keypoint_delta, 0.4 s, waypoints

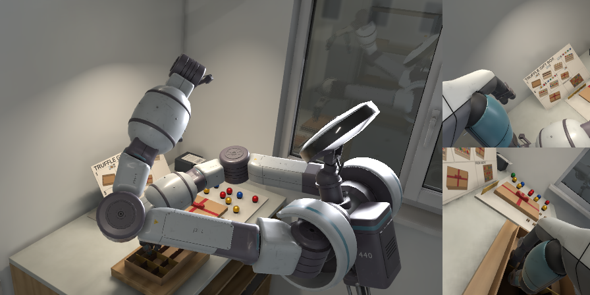R -191 1052 1307, 5 100 4, 54 -6 84, 1, tips 21 47 153, 34 68 155, 9 69 154. L -149 536 1265, 0 100 0, 77 0 -63, 119, tips 21 14 152, 30 -130 154, 6 -130 154. Base. Camera 1971, 3 42 91, 100 -7 0

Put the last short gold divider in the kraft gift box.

R500499499496501496504500508t500496500i500504500m500504500 L499500500501501500501501500 B499500500
